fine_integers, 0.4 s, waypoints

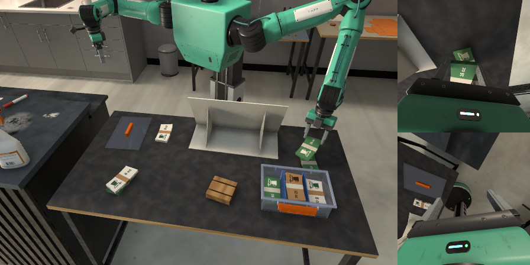R 424 -419 323, 0 -1 -100, -39 -92 1, 110. L 100 621 104, 14 1 -99, -4 100 0, 63. Base. Camera 1097 824 893, -58 -51 -64, -64 77 -2
42372,-41923,32260,30670,-6252,22,11000,9979,62098,10422,-552,30018,48,6255,0,0,0

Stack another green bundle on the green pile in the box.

42314,-41927,32325,30675,-6253,27,11000,11968,62300,16280,8970,29488,-25,5650,5,-13,-5
